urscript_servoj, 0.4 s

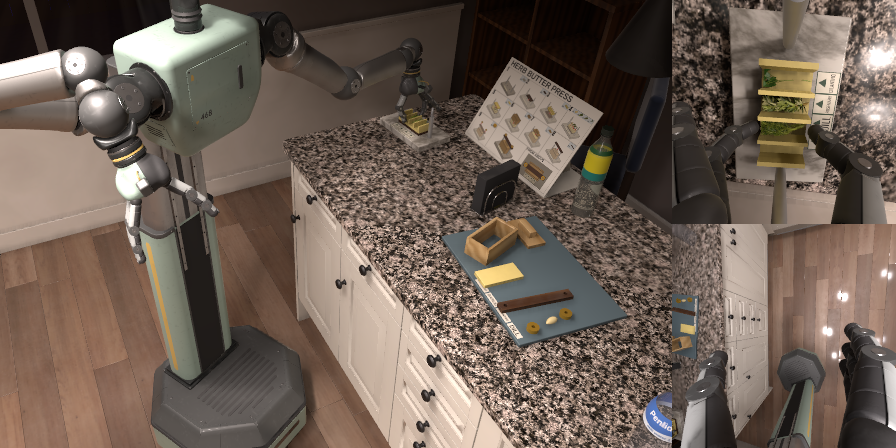R joints 40 114 -5 139 -75 26 -104, 380 -384 451, 43 8 -90, -38 -89 -26, 126, tips 0 -75 145, 23 74 147, 0 74 147, -23 74 147. L joints 15 44 81 48 15 -96 -31, 194 840 62, 17 -6 -98, -39 -92 -1, 55, tips 0 37 145, 23 -98 133, 0 -36 147, -23 -98 133. Torso joints 923. Base. Camera 1122 -934 1187, -45 63 -63, 81 58 1
servoj([0.6932, 1.9899, -0.0890, 2.4228, -1.3008, 0.4522, -1.8161]) # right
rq_move(0) # right
set_thumb([0.000, -0.075, 0.145]) # right
set_index([0.023, 0.074, 0.147]) # right
set_middle([0.000, 0.074, 0.147]) # right
set_ring([-0.023, 0.074, 0.147]) # right
servoj([0.2534, 0.7600, 1.4209, 0.8430, 0.2610, -1.6736, -0.5457]) # left
rq_move(143) # left
set_thumb([0.000, 0.037, 0.145]) # left
set_index([0.023, -0.098, 0.133]) # left
set_middle([0.000, -0.036, 0.147]) # left
set_ring([-0.023, -0.098, 0.133]) # left
set_torso([0.923])
set_base([0.000, 0.000, 0.0000])

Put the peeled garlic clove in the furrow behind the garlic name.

servoj([0.2510, 0.7564, 1.4195, 0.8576, 0.2630, -1.6847, -0.5462]) # left
rq_move(138) # left
set_thumb([0.000, 0.039, 0.145]) # left
set_index([0.023, -0.102, 0.129]) # left
set_middle([0.000, -0.038, 0.147]) # left
set_ring([-0.023, -0.102, 0.130]) # left
